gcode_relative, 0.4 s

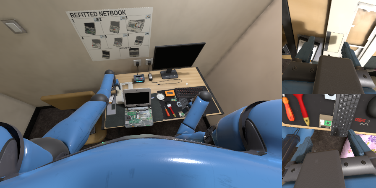R 348 -428 885, 0 0 -100, 34 -94 0, 94. L 646 208 817, 0 0 -100, 3 -100 0, 72. Base. Head -5 60. Camera 96 -5 1640, 49 -4 -87, -8 -100 0

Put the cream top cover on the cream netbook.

T1 G91 G1 X0.1 Y-0.1 Z-17.7
T2 G91 G1 X0.0 Y-0.1 Z-17.3
